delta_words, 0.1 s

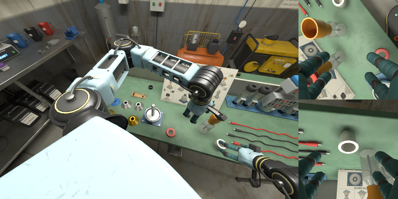R 397 521 97, 9 85 52, -99 0 16, 82, tips 19 -49 131, 19 49 131, -19 49 131, -19 -49 131. L 217 397 216, 31 95 9, -78 31 -54, 56, tips 18 36 131, 19 -36 131, -19 -36 131, -19 36 131. Base. Camera 637, 0 80 60, 100 0 0

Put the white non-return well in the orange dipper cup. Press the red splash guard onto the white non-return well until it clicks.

R down 1 away 1 open 1t500500500i500500500m500501500r500499500 L right 0 open 1t500500500i500499500m500500500r500500500
